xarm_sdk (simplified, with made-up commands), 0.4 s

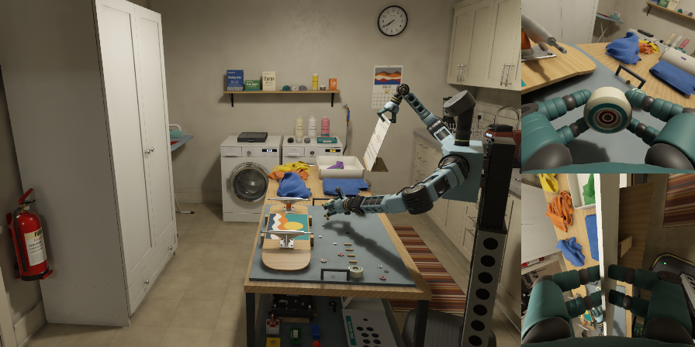R 483 -418 410, 42 13 -90, -86 -27 -44, 0, tips 19 -7 107, 19 5 108, -19 6 108, -19 -7 108. L 591 215 83, 78 -55 -30, -47 -83 29, 35, tips 19 26 110, 19 -26 111, -19 -25 111, -19 25 111. Base. Camera 54 1954 738, 45 -85 -26, -88 -47 -1
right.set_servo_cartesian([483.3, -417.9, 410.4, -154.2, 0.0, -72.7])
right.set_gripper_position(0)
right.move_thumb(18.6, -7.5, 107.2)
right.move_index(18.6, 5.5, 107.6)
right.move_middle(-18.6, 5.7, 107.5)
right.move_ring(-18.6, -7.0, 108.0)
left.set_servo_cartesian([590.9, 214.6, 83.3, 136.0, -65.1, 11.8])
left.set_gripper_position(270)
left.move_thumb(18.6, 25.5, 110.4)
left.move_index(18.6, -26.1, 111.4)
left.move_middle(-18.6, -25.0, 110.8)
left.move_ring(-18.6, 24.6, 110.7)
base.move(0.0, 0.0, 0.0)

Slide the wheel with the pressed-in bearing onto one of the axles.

right.set_servo_cartesian([482.9, -417.9, 411.4, -154.1, -0.1, -72.7])
right.move_thumb(18.6, 1.6, 99.1)
right.move_index(18.6, -7.4, 98.6)
right.move_middle(-18.6, -8.3, 96.6)
right.move_ring(-18.6, 9.9, 89.0)
left.set_servo_cartesian([600.1, 219.6, 90.4, 116.8, -68.4, 40.3])
left.set_gripper_position(158)
left.move_thumb(18.6, 17.5, 107.4)
left.move_index(18.6, -11.1, 103.4)
left.move_middle(-18.6, -12.1, 104.7)
left.move_ring(-18.6, 12.1, 104.7)
base.move(-0.1, 0.2, 0.0)
